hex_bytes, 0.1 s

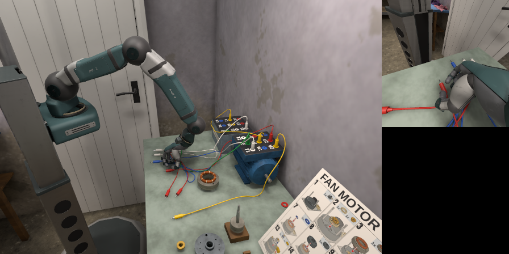R -113 639 772, -14 89 -44, -72 21 66, 13, tips 17 27 106, 18 67 108, 6 44 74. Base. Camera 657, -2 49 87, 100 3 0

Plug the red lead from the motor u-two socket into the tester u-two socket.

7F381483F800800800DB6800800800800800800800800800800800800
